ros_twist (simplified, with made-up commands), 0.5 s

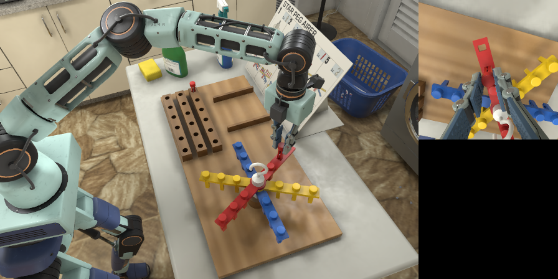R 652 -2 177, 0 0 -100, 61 -80 -1, 19. Base. Camera 419 -509 843, 6 65 -76, 98 -18 -8

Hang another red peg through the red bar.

twist: {linear: {x: -0.002, y: 0.001, z: -0.073}, angular: {x: 0.00, y: 0.00, z: 0.00}}
gripper: {position: 0.000}
cmd_vel: {linear: {x: 0.000, y: 0.000}, angular: {z: 0.000}}
